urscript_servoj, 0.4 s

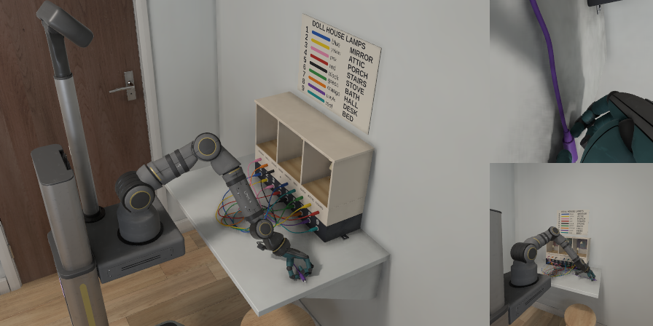R joints 0 61 -40 102 -17 -22 6, 481 -335 1, -8 -58 -81, 99 -14 0, 9, tips 14 24 90, 14 55 92, 6 36 62. Torso joints 558. Base. Camera -234 -1272 1189, 40 74 -54, 88 -47 0
servoj([-0.0048, 1.0680, -0.7010, 1.7777, -0.2897, -0.3765, 0.1037])
rq_move(227)
set_thumb([0.014, 0.024, 0.090])
set_index([0.014, 0.055, 0.092])
set_middle([0.006, 0.036, 0.062])
set_torso([0.558])
set_base([0.000, 0.000, 0.0000])

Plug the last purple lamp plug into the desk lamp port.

servoj([-0.0042, 1.0698, -0.6997, 1.7771, -0.2903, -0.3758, 0.1038])
rq_move(247)
set_thumb([0.014, 0.028, 0.090])
set_index([0.015, 0.049, 0.092])
set_middle([0.006, 0.037, 0.061])
